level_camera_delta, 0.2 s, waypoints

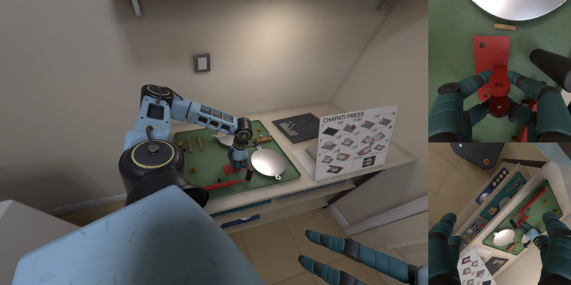R 195 278 2, -19 92 34, -82 -34 46, 112, tips 19 -66 131, 19 66 131, -19 66 131, -19 -66 131. L 106 564 400, 0 100 0, 34 0 -94, 15, tips 18 15 129, 19 -16 130, -19 -5 126, -19 5 125. Base. Head 60 46. Camera 1435, 0 72 70, 100 0 0

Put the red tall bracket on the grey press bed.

R500500500t500500500i500500500m500500500r500500500 L500496500500500500485t500473484i500542470m500527480r500473481 B500500500
